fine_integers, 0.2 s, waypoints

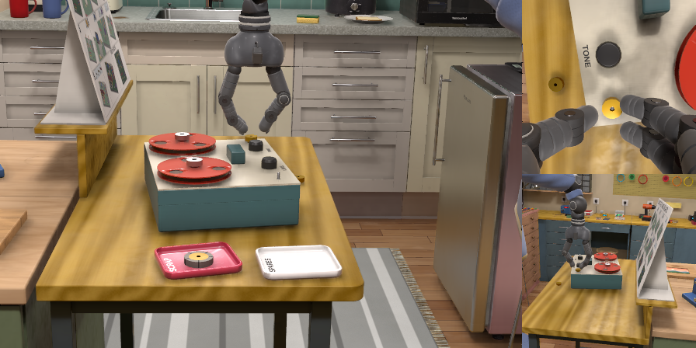R 673 -166 121, 0 0 -100, 98 21 0, 22, tips 0 -23 176, 15 20 177, -15 23 178. Base. Camera 354 1443 512, 18 -94 -29, -98 -19 2
67262,-16551,12066,-19686,-24466,47,2180,0,-2267,17641,1517,2031,17750,-1517,2293,17795,0,0,0

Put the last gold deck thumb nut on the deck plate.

65940,-16729,14144,-15850,-27101,45,3299,0,-2789,17636,1517,2730,17752,-1517,2772,17783,0,7,2
